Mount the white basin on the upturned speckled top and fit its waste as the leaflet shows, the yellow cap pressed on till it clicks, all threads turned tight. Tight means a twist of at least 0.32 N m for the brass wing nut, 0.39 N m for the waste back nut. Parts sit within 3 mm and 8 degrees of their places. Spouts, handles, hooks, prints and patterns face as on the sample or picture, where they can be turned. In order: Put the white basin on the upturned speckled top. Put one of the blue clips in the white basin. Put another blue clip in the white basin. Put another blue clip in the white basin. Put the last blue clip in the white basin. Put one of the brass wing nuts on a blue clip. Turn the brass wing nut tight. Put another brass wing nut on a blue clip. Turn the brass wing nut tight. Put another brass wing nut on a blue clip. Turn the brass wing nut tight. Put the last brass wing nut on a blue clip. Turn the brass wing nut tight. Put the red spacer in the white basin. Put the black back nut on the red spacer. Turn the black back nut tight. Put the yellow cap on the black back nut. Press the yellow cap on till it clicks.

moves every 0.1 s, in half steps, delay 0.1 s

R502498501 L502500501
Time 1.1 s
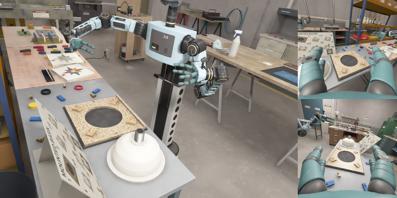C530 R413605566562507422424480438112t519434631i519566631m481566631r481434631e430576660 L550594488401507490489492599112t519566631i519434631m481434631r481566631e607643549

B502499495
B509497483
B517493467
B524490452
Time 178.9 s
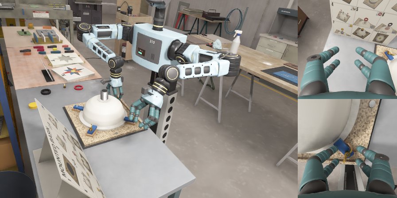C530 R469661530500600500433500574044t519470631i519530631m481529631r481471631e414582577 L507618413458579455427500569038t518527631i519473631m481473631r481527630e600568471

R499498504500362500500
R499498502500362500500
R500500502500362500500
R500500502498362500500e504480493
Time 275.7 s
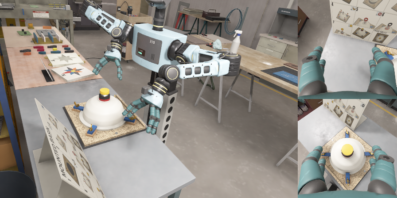C530 R463610501487577438402500521112t518434631i519566631m481567631r481434631e417549587 L507617413458579455427500569112t518566631i519434631m481434631r481566631e600568471

hold
hold
hold
hold
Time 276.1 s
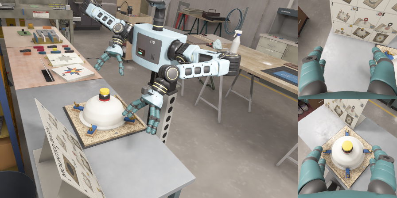C530 R464607505487577438402500521112t518434631i519566631m481567631r481434631e417548591 L507618413458579455427500569112t518566631i519434631m481434631r481566631e600568471

hold
hold
hold
hold
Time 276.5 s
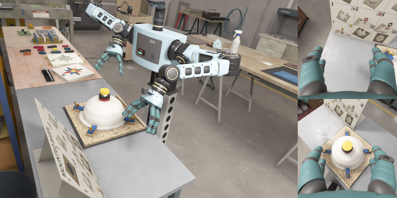C530 R464607505487578438402500521112t518434631i519566631m481567631r481434631e417548591 L507618413458579455427500569112t518566631i519434631m481434631r481566631e600568471

hold
hold
hold
hold
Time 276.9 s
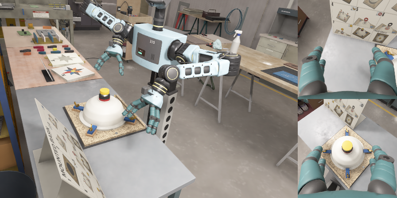C530 R464607505487578438402500521112t518434631i519566631m481567631r481434631e417548591 L507618413458579455427500569112t518566631i519434631m481434631r481566631e600568471

done
